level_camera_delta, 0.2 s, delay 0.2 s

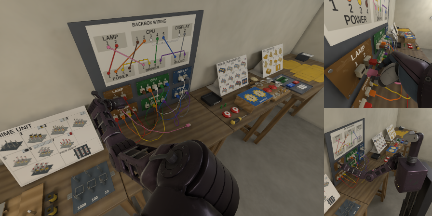R -258 511 589, -30 73 62, 88 -5 48, 8, tips 14 24 104, 13 52 105, 6 38 53, -8 36 47, -18 35 43. Base. Head -65 43. Camera 1629, 0 68 73, 100 0 0

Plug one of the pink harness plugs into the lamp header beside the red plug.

R496500507501499498492t500511497i502488496m500500500r500500500l500500500 B500500500
